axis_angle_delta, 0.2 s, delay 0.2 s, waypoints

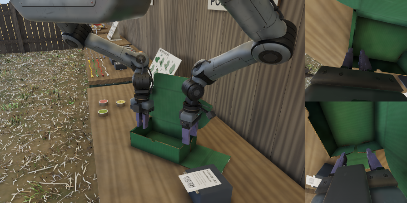R 336 -169 87, 0 0 -100, 100 -9 0, 63. L 335 56 89, 0 2 -100, -9 -100 -2, 22. Base. Camera -461 -436 611, 80 44 -40, 48 -88 -2

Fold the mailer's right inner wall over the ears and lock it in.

right position: -1.1 -3.0 1.8; rotation: -0.03 0.01 -1.00 13.6; gripper: 0.6
left position: -0.8 -4.7 -1.0; rotation: -0.94 -0.34 -0.01 1.2; gripper: 2.2
base: 0.0 0.0 0.0
